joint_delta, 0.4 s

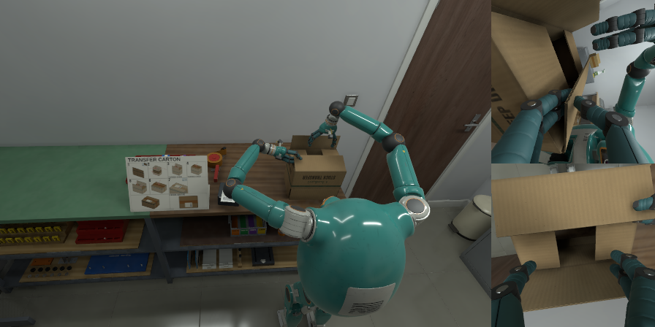R joints 114 39 -70 68 101 -98 -27, 539 -47 310, 12 5 -99, 12 99 7, 112, tips 0 -65 146, 12 64 147, -12 64 147. L joints 67 60 -44 86 145 -68 88, 481 86 258, -15 -94 -30, -39 -23 89, 0, tips 0 8 145, 12 -7 146, -12 -7 147. Torso joints 481. Base. Camera -536 518 1135, 75 -11 -66, -11 -99 4

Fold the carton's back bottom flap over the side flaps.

R496562540501529513601475t500510499i500483500m500483499 L496500498499498500498501t500480489i500512494m500515492 B500500500
